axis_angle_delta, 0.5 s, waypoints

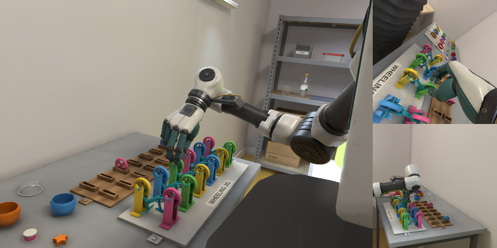R 427 -288 88, 12 11 -99, -7 99 11, 18, tips 15 30 124, 24 63 125, 6 63 125, -10 41 65, -21 39 59. Base. Camera 87 286 359, 48 -84 -26, -85 -51 10

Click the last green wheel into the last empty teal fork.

position: 0.0 -0.1 5.7; gripper: 2.9; thumb: 0.0 -0.6 0.0; index: 0.0 0.6 0.0; middle: 0.0 0.6 0.0; ring: 0.0 -0.1 0.2; little: 0.0 0.0 0.0
base: 0.0 0.0 0.0
